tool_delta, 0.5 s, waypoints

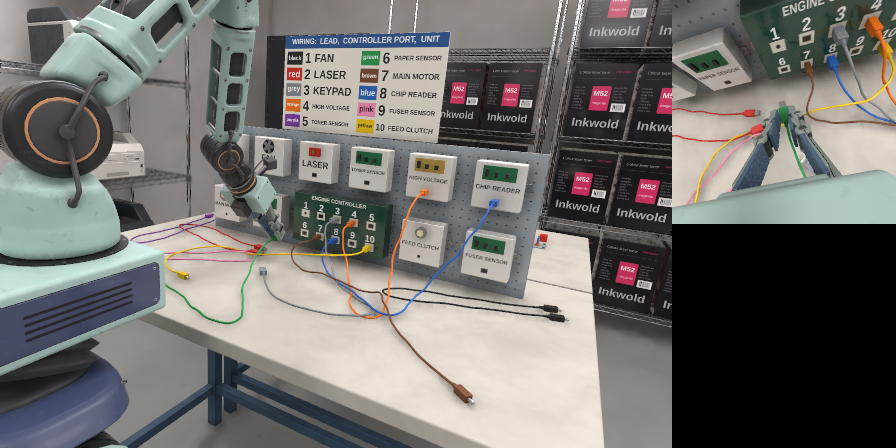R -133 287 1023, 30 72 62, 90 1 -44, 15. Base. Camera 369, 2 24 97, 100 -7 0

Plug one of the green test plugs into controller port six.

R529508542496506504486 B500500500
